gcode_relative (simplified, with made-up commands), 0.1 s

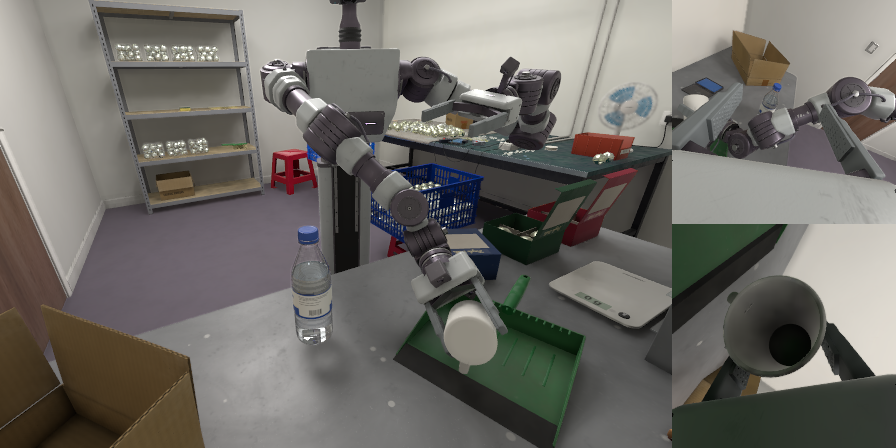R 757 88 97, 97 0 -25, 16 77 62, 70. L 486 134 377, 43 -89 -17, -88 -46 16, 104. Camera 1099 -145 451, -91 8 -40, 10 99 -2

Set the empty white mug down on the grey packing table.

T1 G91 G1 X-8.0 Y-4.1 Z5.9 A5.1 B1.4 C1.0 S61.0
T2 G91 G1 X0.0 Y-0.4 Z0.0
